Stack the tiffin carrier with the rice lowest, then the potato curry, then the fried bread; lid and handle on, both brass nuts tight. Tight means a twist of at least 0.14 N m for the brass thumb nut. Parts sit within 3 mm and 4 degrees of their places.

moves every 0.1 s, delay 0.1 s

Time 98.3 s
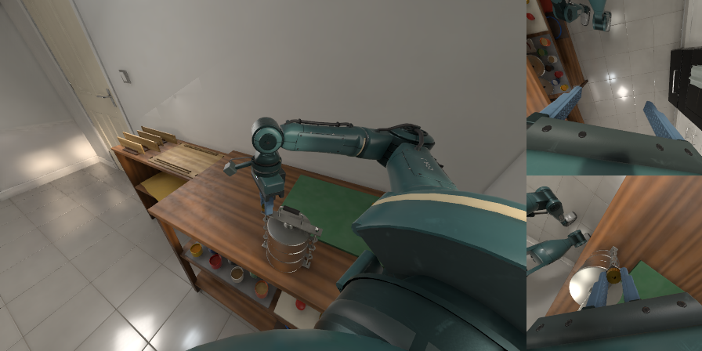C536 R502591337500600500465500594023e576545338 L384554251500600500422499438110e392498176 E462536

R500500500500500500500
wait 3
R499501499500498500515
R499503499499493500508
R499503499499475500500
R500501500499457500500
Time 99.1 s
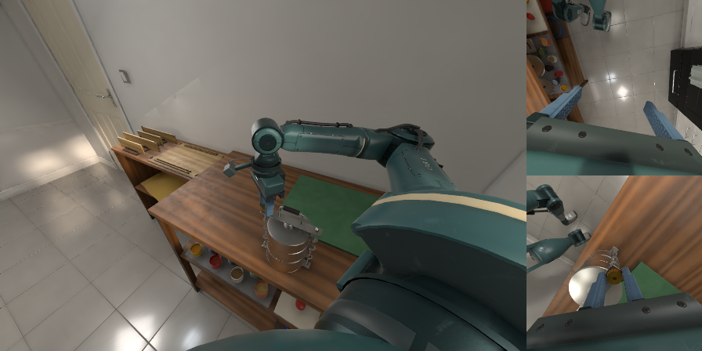C536 R501592336500600500461500592031e576545338 L384554251499600500422499438110e392498176 E462536

R500499500500448500500
R500499500500447500500
R500500500499447500500
R500500500499446500500e502499500
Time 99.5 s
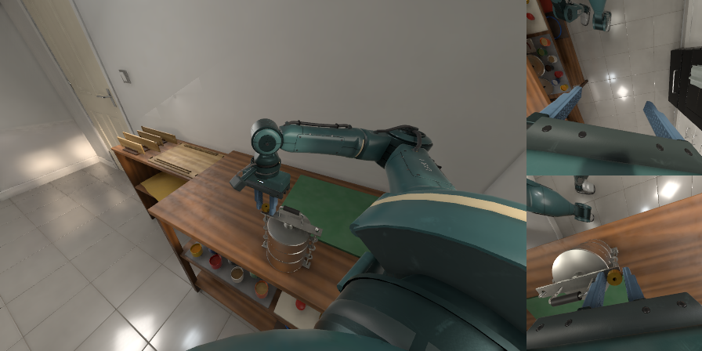C536 R501592336500600500410500543031e576546338 L384554251499600500422499438110e392498176 E462536

R500500500499446501500
R500500500499447501500
R500500500499447500500
R500500500500447500500e501499500
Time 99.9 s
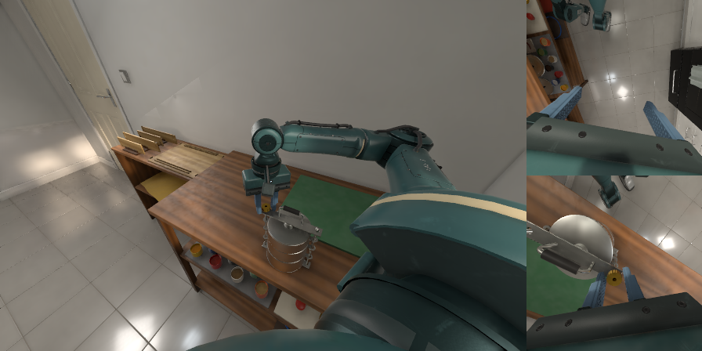C536 R501592336500600500407500464031e576546338 L384554251499600500422499438110e392498176 E462536

R500500500500447500500
R500500500499447500500
R500500500499446500500
R500500500499446500500
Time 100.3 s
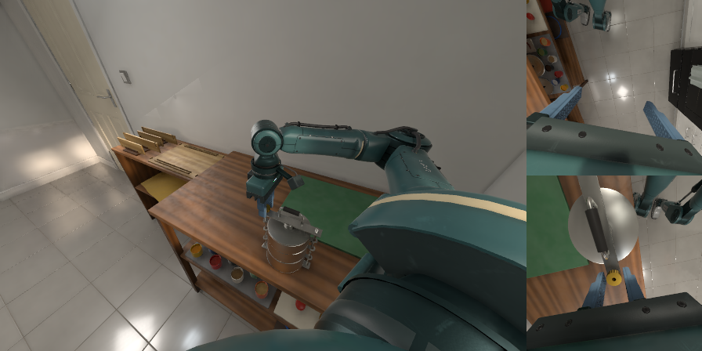C536 R501592336500600500462500407031e576547338 L384555251499600500422499438110e392498176 E462536

R500500500499447501500e500496500
R500499500499447501500
R500499500500447500500
R500500500500446500500
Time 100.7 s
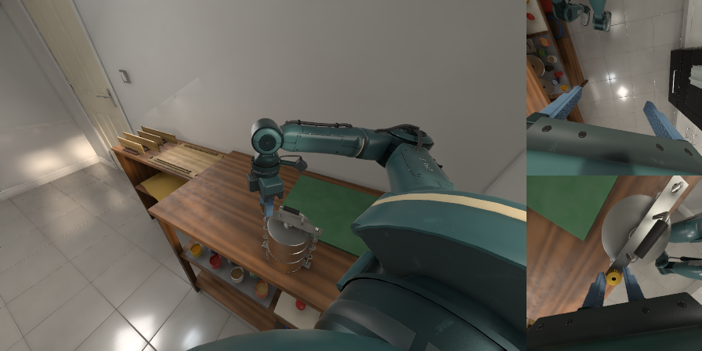C536 R501591336500600499542500409031e576545338 L384555251500600500422499438110e392498176 E462536

R500500500499446501500
R500500500499447501500
R500500500500447500500
R500500500500447500500
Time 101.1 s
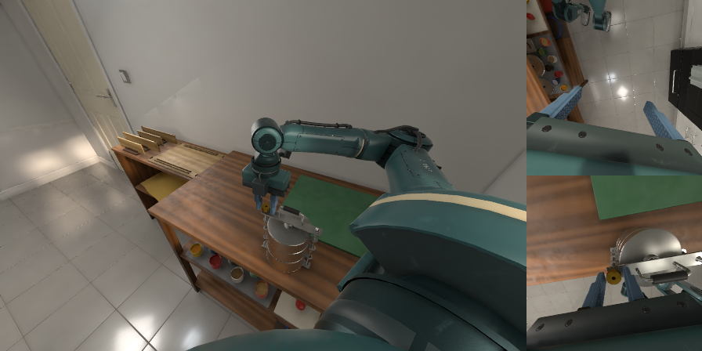C536 R501591336500600500595500468031e576546338 L384554251499600500422499438110e392498176 E462536

R500500500499447500500e502498500
R500500500499446500500
R500500500499446501500
R500500500499447501500
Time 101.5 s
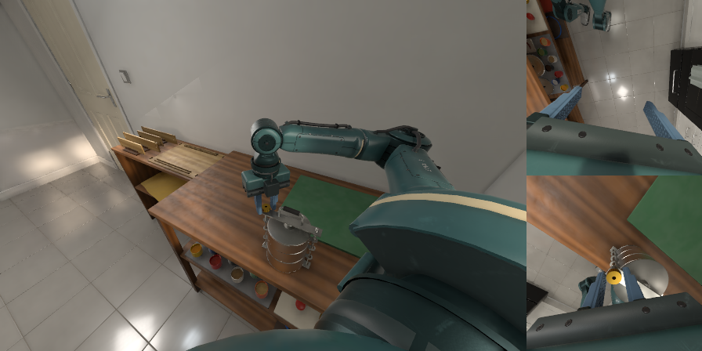C536 R501592336501600500588499547031e575546338 L384555251499600500422499438110e392498176 E462536

R500499500500447501500
R500499500500451500469
R500500500500471500500e501498500
R500500500500496500500
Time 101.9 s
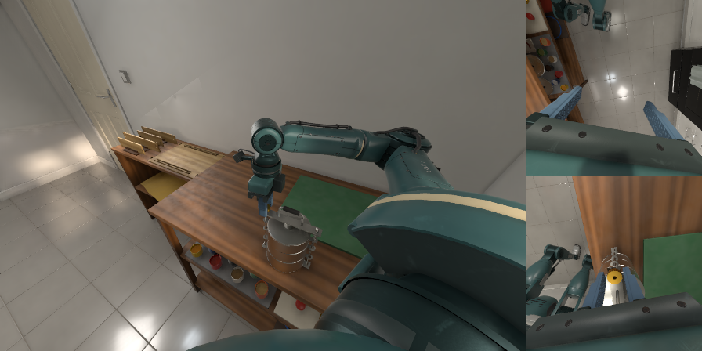C536 R501591336500600500529500596029e576547338 L384555251499600500422499438110e392498176 E462536

R500500500500524500500
R500501500500544500500
R500501500500552500500
R500501500501553499500e499498501
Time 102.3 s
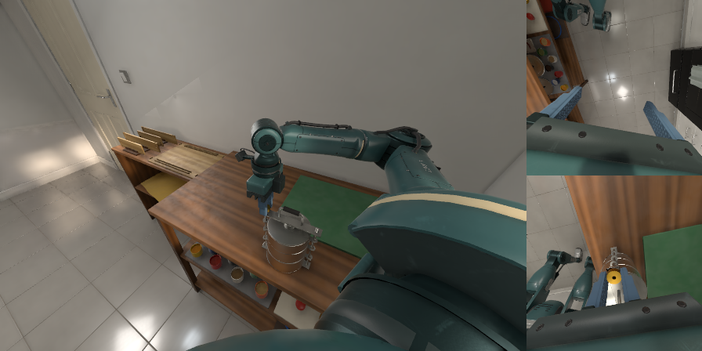C536 R501592336500600500554500584023e576547338 L384555251499600500422499438110e392498176 E462536

R500501500501554499500
R501501500501554499500
R501501500501553499500
R501501500501553499500
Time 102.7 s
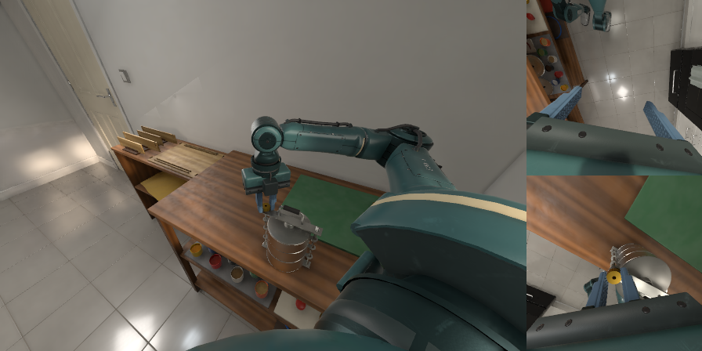C536 R501591336500600500598500519023e576545338 L384554251500600500422499438110e392498176 E462536

R501501500501554499500e501497500
R501501500501554499500
R501501500500553499500
R502501500500553499500
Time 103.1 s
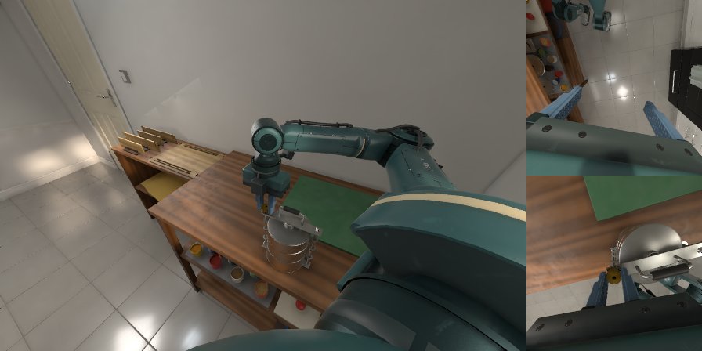C536 R501591336499600500581501441023e576545338 L384555251499600500422499438110e392498176 E462536

R502501500500554499500
R502501500500554498500
R502501500500553498500
R502501500500553499500e500497500
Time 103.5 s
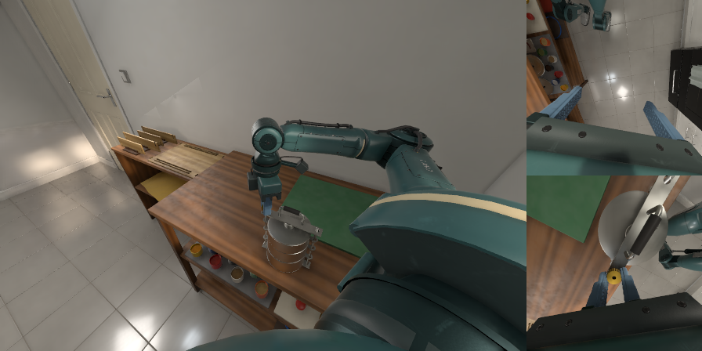C536 R501591336499600500513500401023e576546338 L384555251500600500422499438110e392498176 E462536

R502501499500554499500
R502501499500554499500
R502501499500553499500
R502501499500553498500
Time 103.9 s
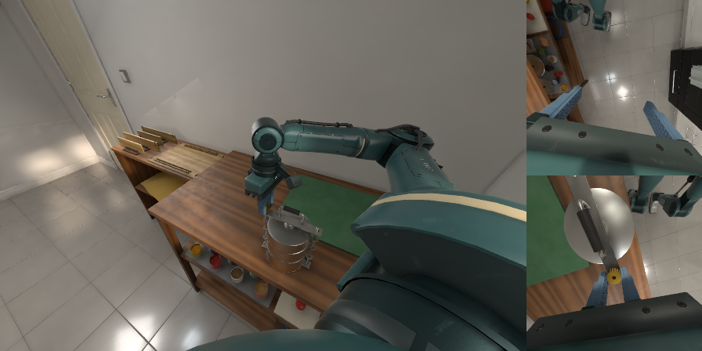C536 R501591336499600500436499423023e576545338 L384554251500600500422499438110e392498176 E462536

R502501499500553498500
R501501499501553499500e501498500
R501501499501554499500
R501501499500554499500
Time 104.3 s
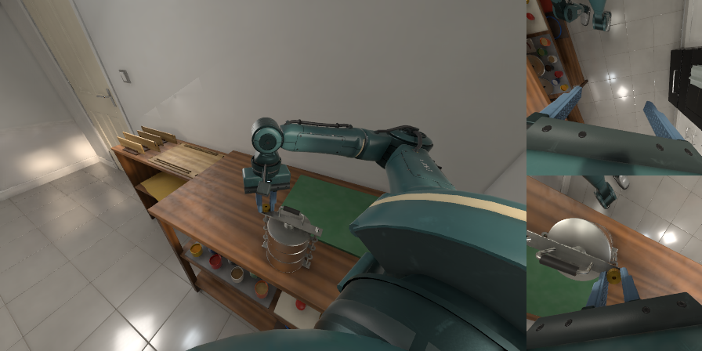C536 R501592336499600500400499493023e576546338 L384555251499600500422499438110e392498176 E462536

R501501499500553499500
R501501499500553499500
R501501499500553499500e498496501
R501501499500550498500
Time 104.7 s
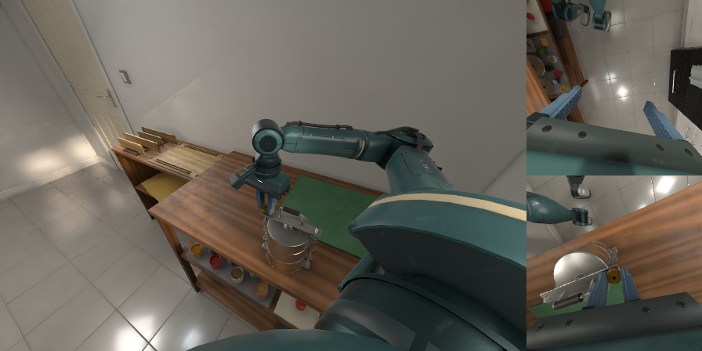C536 R501592336499600500426499568023e576547337 L384555251499600500422499438110e392498176 E462536

R500501499500531499500
R500501499500511499500
hold
hold
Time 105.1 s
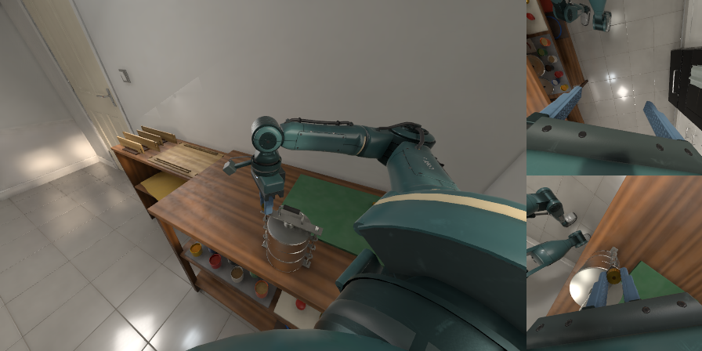C536 R501590336500600500466500594023e576544338 L384554251499600500422499438110e392498176 E462536

R500501499499497500515
R500501499499492500508
R500500500500475500500
R500500501500456500500
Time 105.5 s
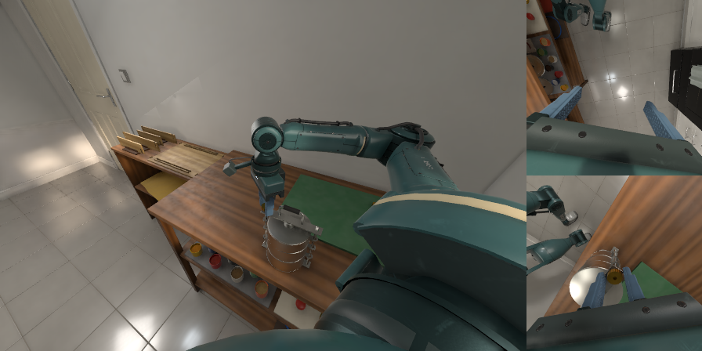C536 R501591336500600500462500592036e576544338 L384554251499600500422499438110e392498176 E462536

R500500500499448500500
R500500500499447500500
R500500500499446501500
R500500500499446501500e502497499
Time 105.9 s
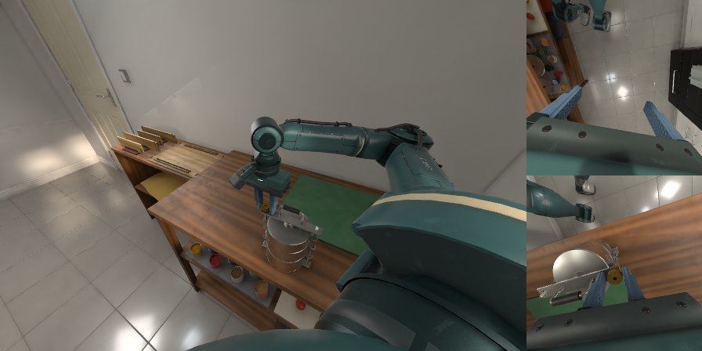C536 R501591336501600500410501543031e576545338 L384554251499600500422499438110e392498176 E462536

R500500500500447500500
R500500500500447500500
R500500500499446500500
R500499500499446500500
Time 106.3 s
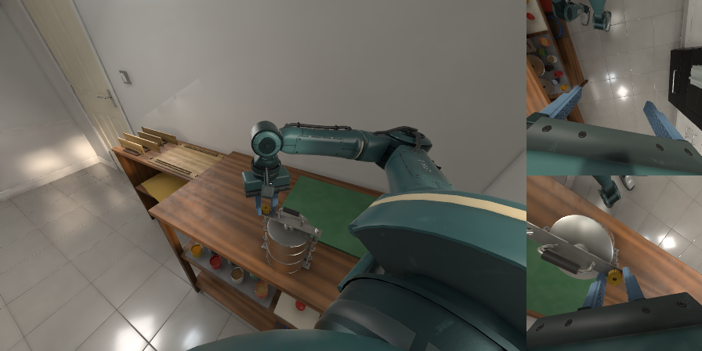C536 R501593336500600500407500464031e576547338 L384556251499600500422499438110e392498176 E462536

R500500500499447501500
R500500500499447501500
R500500500500446500500e499498501
R500500500500446500500
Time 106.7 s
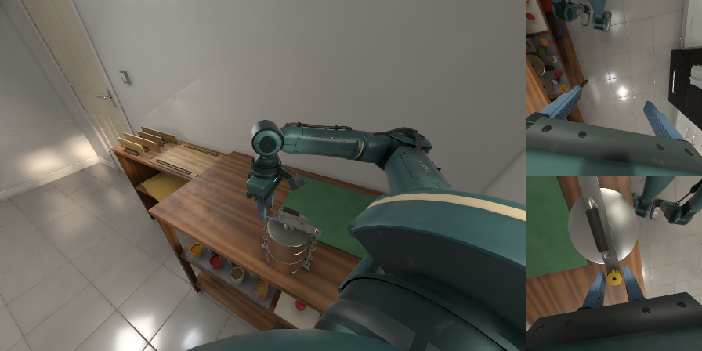C536 R501592336500600499462499407031e576547338 L384556251499600500422499438110e392498176 E462536

R500499500499447500500
R500500500499447500500
R500501500499446501500
R500500500499446501500e502499499
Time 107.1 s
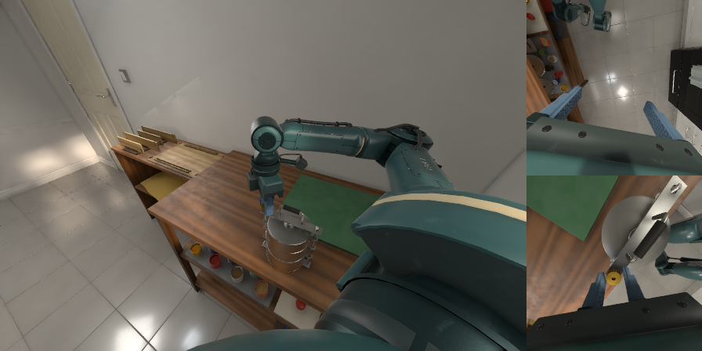C536 R501591336501600500542500409031e576545338 L384554251499600500422499438110e392498176 E462536

R500500500500447500500
R500501500500447500500
R500501500499446500500
R500499501499446501500
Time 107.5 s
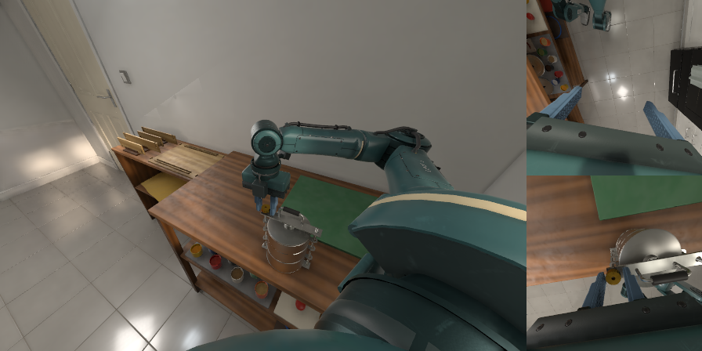C536 R501592336501600500595499468031e576547338 L384555251499600500422499438110e392498176 E462536

R500499500499447501500e500496500
R500500500500447500500
R500500500500446500500
R500500500499446500500
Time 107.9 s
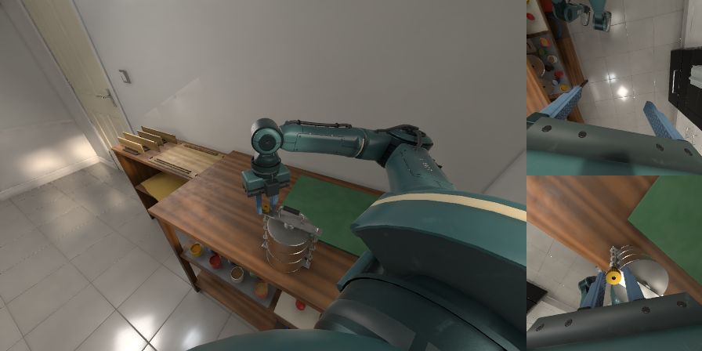C536 R501591336500600500588500548031e576545338 L384554251500600500422499438110e392498176 E462536

R500500500499447501500
R500500500499451501469
R500500500500471500500
R500500500500496500500
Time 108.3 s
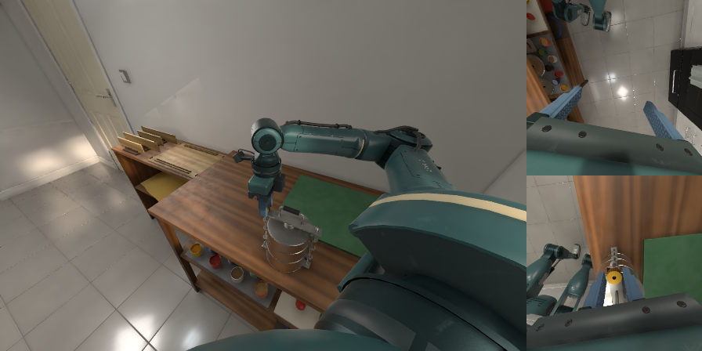C536 R501591336500600500528500596025e576546338 L384554251499600500422499438110e392498176 E462536

R500500500500523500500
R500500500500544500500e499496500
R500500500501553500500
R500500500501554500500
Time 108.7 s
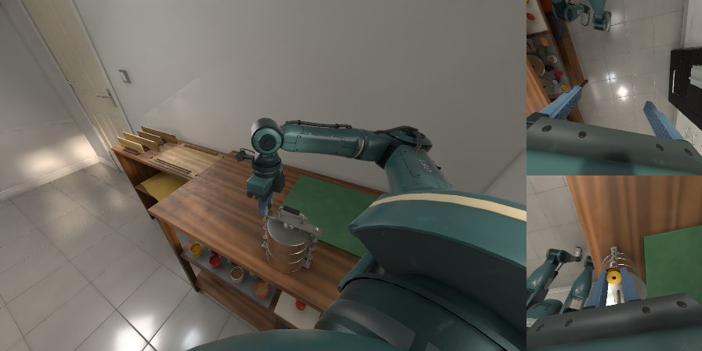C536 R501591336500600500552500585023e576546338 L384554251499600500422499438110e392498176 E462536

R500500500501553499500
R500500501501553499500
R501500501501554499500
R501501501501554499500
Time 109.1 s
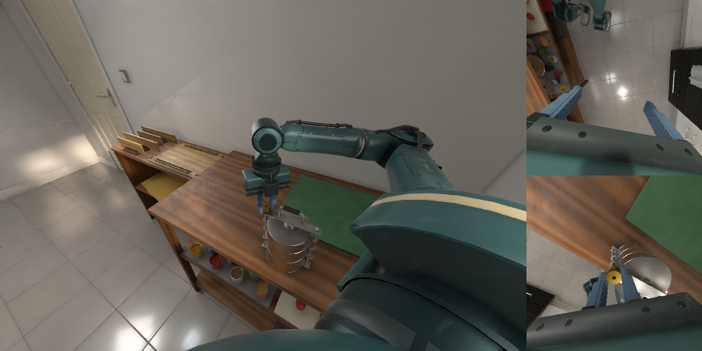C536 R501591336500600499598501520023e576546338 L384554251499600500422499438110e392498176 E462536

R501501501501553498500e499497501
R501501500501553498500
R501501500501554498500
R502501500500554499500
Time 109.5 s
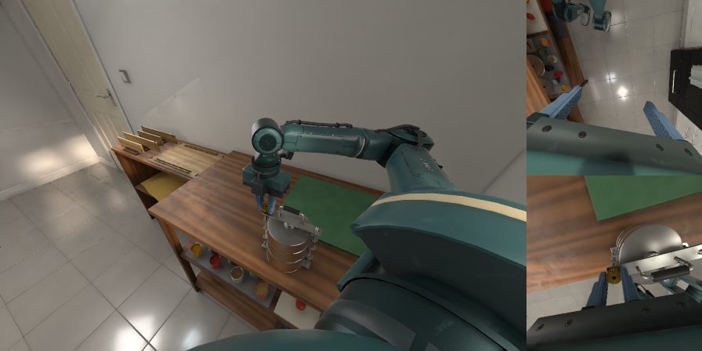C536 R501591336499600500582500443023e576545338 L384554251499600500422499438110e392498176 E462536

R502501500500553499500
R502501500500553499500
R502501499500553499500e500497500
R502501499500554499500
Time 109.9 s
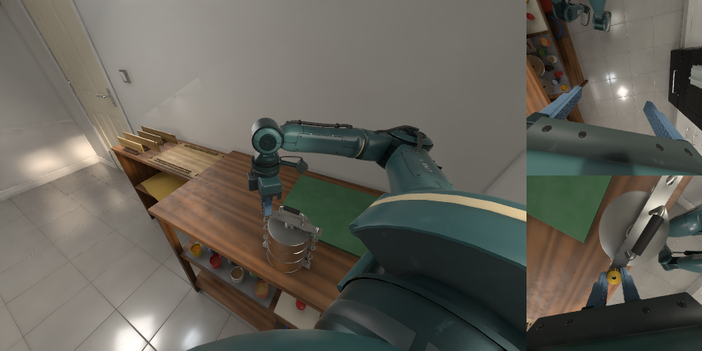C536 R501591336499600500514500401023e576546338 L384554251499600500422499438110e392498176 E462536

R502501499500554499500
R502501498500553498500
R502501498500553498500
R501501498500553499500
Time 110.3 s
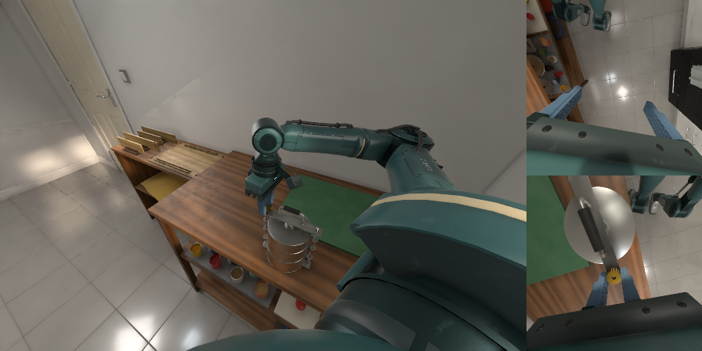C536 R501591336499600500438500422023e576546338 L384554251499600500422499438110e392498176 E462536

R501501498500553499500e501499500
R501501498501554499500
R501501498501554499500
R501501498500553499500
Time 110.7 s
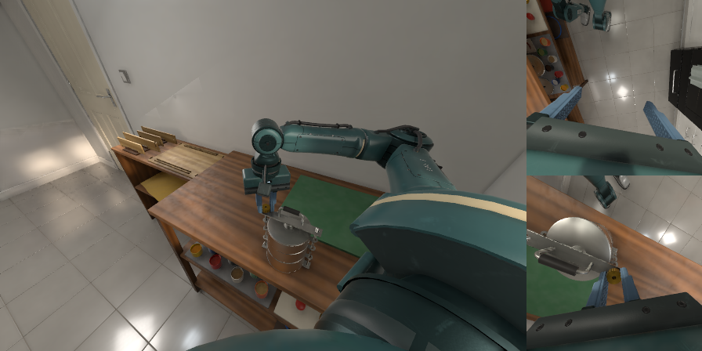C536 R501592336499600500400499492023e576546338 L384555251499600500422499438110e392498176 E462536

R501501499500553499500e498497501
R501501499500553499500
R501501499500553499500
R500501499500550499500
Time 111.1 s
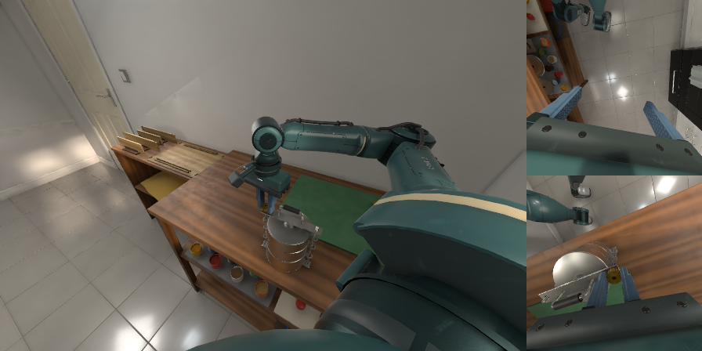C536 R501590336499600500426499567023e576544338 L384554251500600500422499438110e392498176 E462536

R500501499500531499500
R500501499500511499500
hold
hold
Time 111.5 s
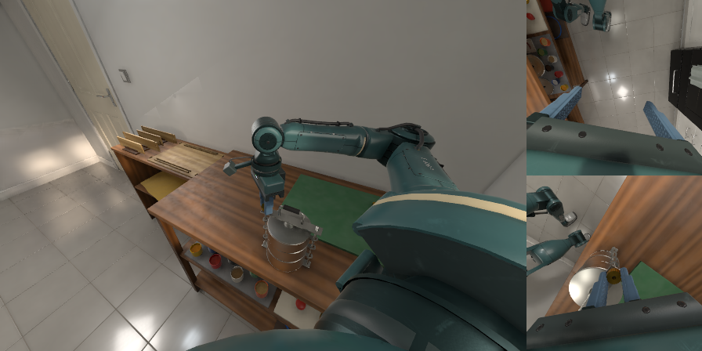C536 R501591336500600500465500594023e576545338 L384553251499600500422499438110e392498176 E462536

R500501499499497500515
R500501499499492500508
R500500500500474500500
R500499501500456500500
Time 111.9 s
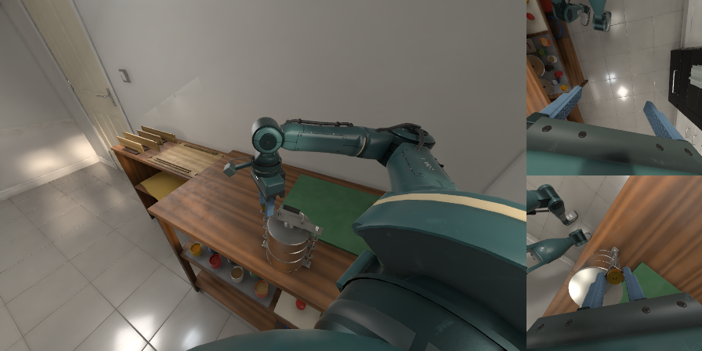C536 R501591336500600500461500592031e576545338 L384554251499600500422499438110e392498176 E462536

R500500500499448500500e500499500
R500500500499447500500
R500500500500447500500
R500500500500447500500
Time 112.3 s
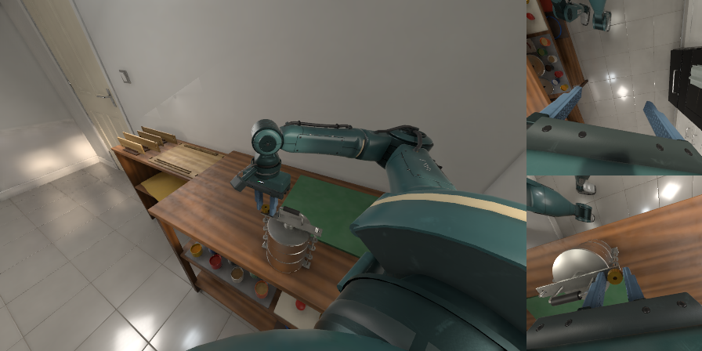C536 R501592336500600500409500542031e576546338 L384555251499600500422499438110e392498176 E462536

R500500500499446500500
R500500500499446500500e501498500
R500500500499447501500
R500500500499447501500
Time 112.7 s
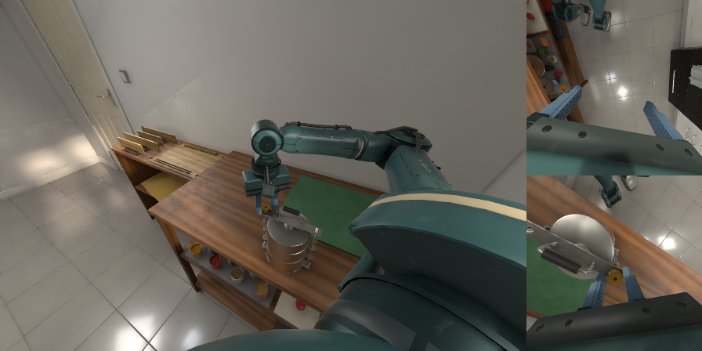C536 R501592336501600500407500463031e576546338 L384555251499600500422499438110e392498176 E462536

R500501500499447500500
R500500500500446500500
R500500500500446500500
R500500500499447500500e499497501
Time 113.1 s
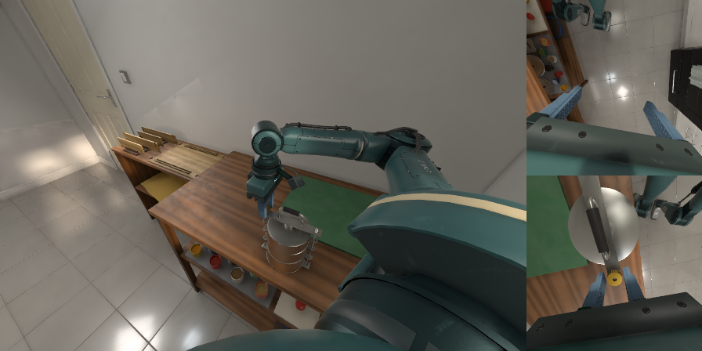C536 R501593336500600500464500407031e576547338 L384555251499600500422499438110e392498176 E462536

R500500500499447500500
R500499501499447501500
R500499500499446501500
R500500500500446500500
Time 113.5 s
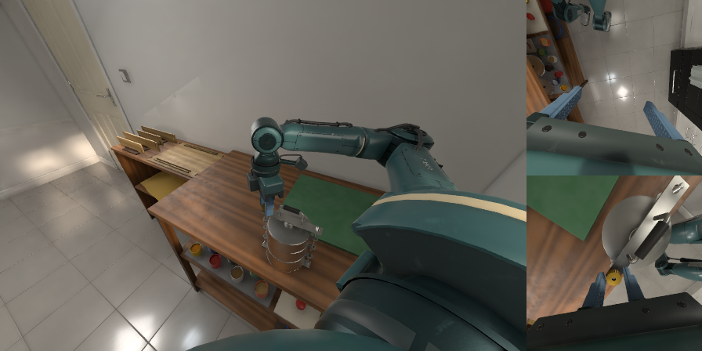C536 R501591336500600500543500409031e576545338 L384554251500600500422499438110e392498176 E462536

R500501500500447500500
R500500500499447500500e501498500
R500500500499447501500
R500500500499447501500
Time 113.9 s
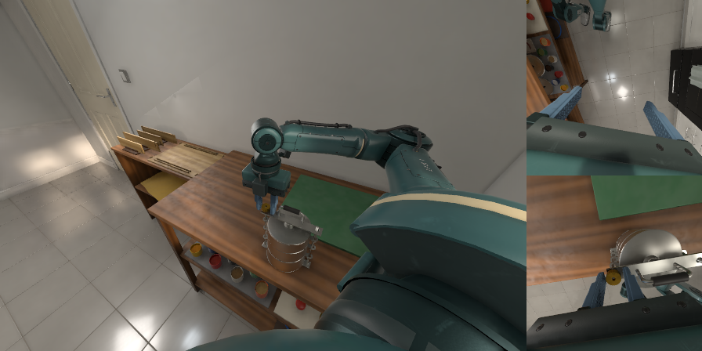C536 R502591336501600500595499469031e576546338 L384554251499600500422499438110e392498176 E462536

R500500500500446500500
R500500500500446500500
R500500500499447501500e499497500
R500500500499447501500
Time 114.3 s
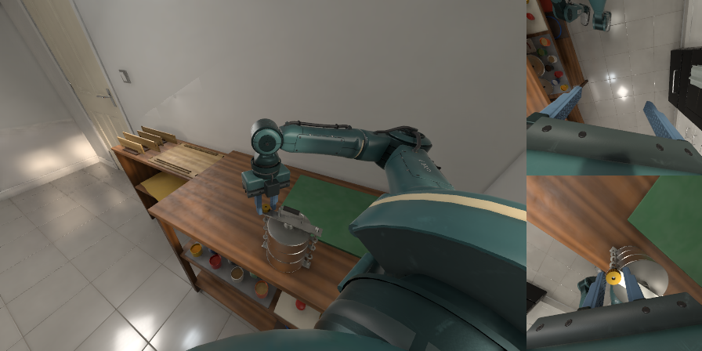C536 R501592336501600500588499548031e576546338 L384555251499600500422499438110e392498176 E462536

R500500500499447501500
R500500500500450500469
R500500500500471500500
R500500500500496500500
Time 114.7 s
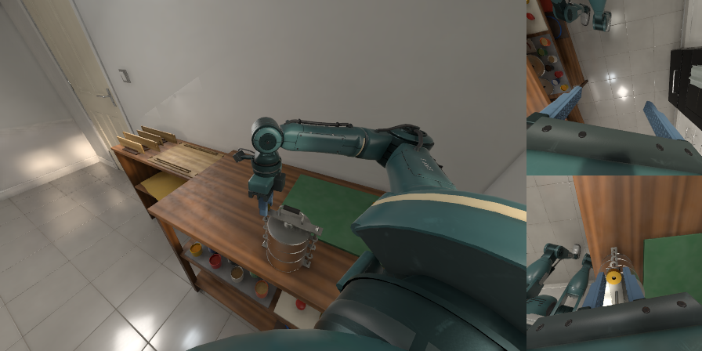C536 R501591336500600500528500596031e576545338 L384554251499600500422499438110e392498176 E462536

R500500500500524500500
R500500500500544500500
R500500500501552500500e499497500
R500500500501554499500
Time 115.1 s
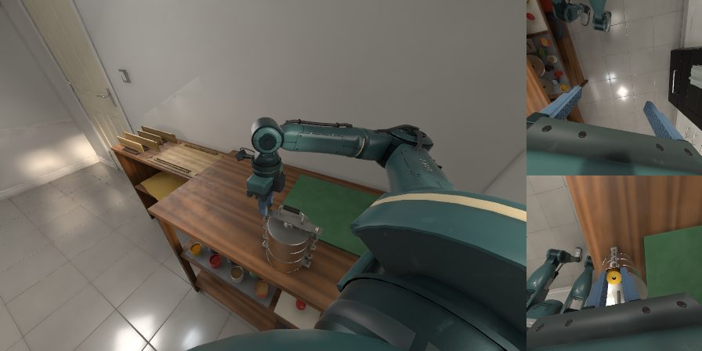C536 R501591336500600500552500585023e576546338 L384554251499600500422499438110e392498176 E462536

R500500501501554499500
R500500501501553499500
R501500501501553499500
R501500501501554499500
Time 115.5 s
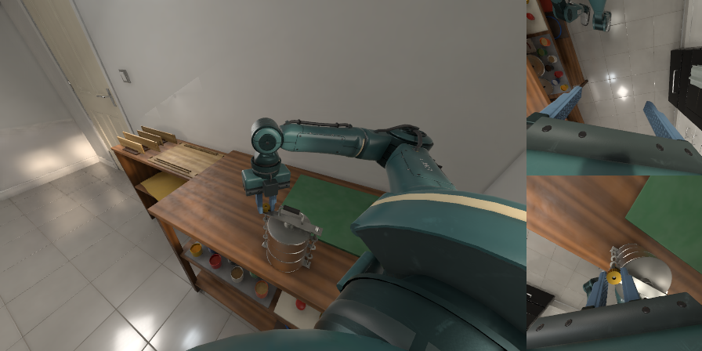C536 R501591336500600499598500520023e576546338 L384554251499600500422499438110e392498176 E462536

R501500501501554499500e500497500
R501500500501553499500
R501500500501553498500
R501500500500554498500
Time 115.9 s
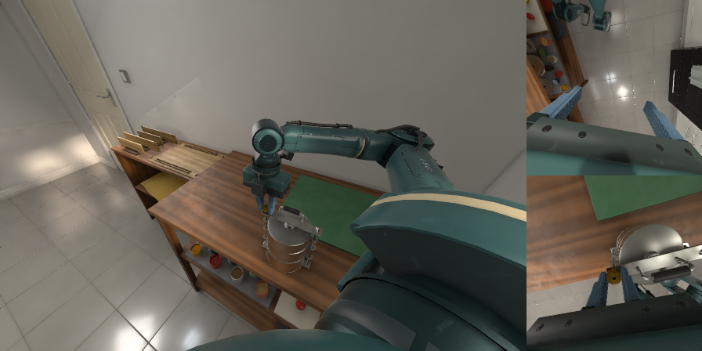C536 R501592336499600500582501443023e576546338 L384554251499600500422499438110e392498176 E462536

R501500500500554499500
R501500500500553499500
R502500499500553499500e499497500
R502501499501554499500
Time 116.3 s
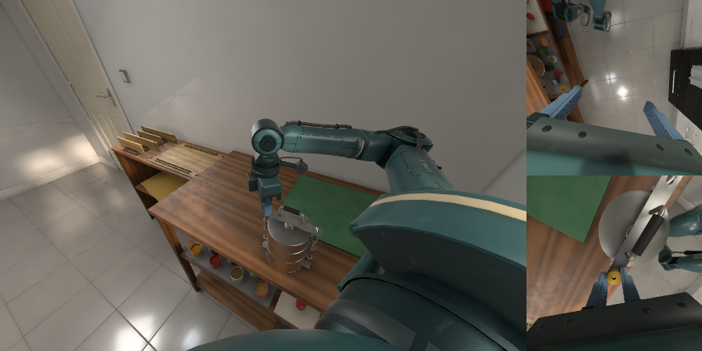C536 R501592336500600500514500401023e576546338 L384555251500600500422499438110e392498176 E462536

R502501499500554499500
R501501499500553499500
R501501499500553499500
R501501498500553499500
